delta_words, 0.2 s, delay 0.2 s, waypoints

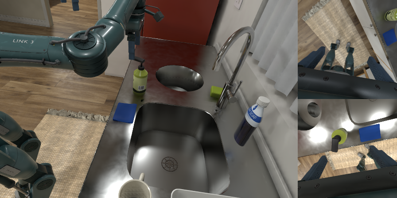R -23 306 677, 4 100 5, -11 5 -99, 110. L -285 197 787, 0 100 0, 63 0 -77, 110. Camera 1450, 6 63 78, 99 -10 0

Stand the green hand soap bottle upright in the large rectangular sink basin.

R right 29 down 24 away 41 tipnear 3 cw 9 tipleft 2 L right 0
